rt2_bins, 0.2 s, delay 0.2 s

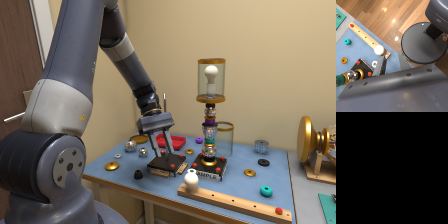R 394 -53 145, -31 -49 -81, -83 55 -1, 36. Base. Camera -122 -348 458, 84 45 -29, 46 -89 -4

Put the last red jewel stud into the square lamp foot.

0 113 84 123 126 130 115 173 128 128 128
